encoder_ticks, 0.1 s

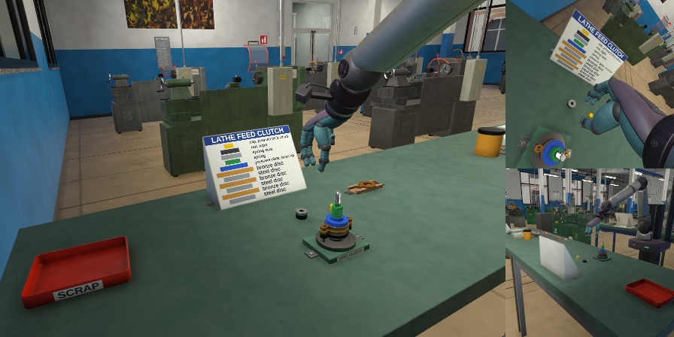R joints 9 18 -5 101 8 23 -8, 581 -103 168, 0 0 -100, 98 -19 0, 32, tips 15 25 124, 24 72 125, 6 72 125, -10 40 65, -21 39 59. Torso joints 681. Base. Camera 73 385 395, 80 -50 -32, -54 -84 -3
2148,2258,1986,3199,2134,2313,1955,32,15,25,124,24,72,125,6,72,125,-10,40,65,-21,39,59,681,0,0,2048

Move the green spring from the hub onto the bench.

2141,2149,1981,3333,2122,2291,1959,26,15,28,124,24,70,125,6,70,125,-10,40,66,-21,39,59,681,0,0,2048
